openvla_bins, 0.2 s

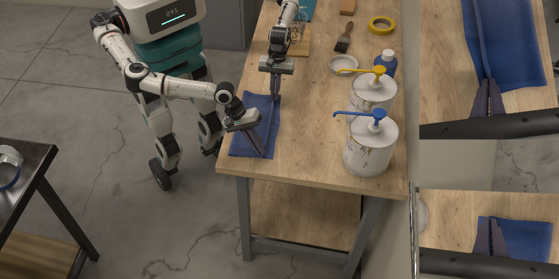R 180 39 1521, 50 74 44, -79 18 59, 4. L 255 -170 1685, 3 77 63, -96 -15 24, 4. Camera 2144, -10 -63 -77

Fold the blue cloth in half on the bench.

128 128 128 127 128 128 35 128 128 128 128 128 128 33
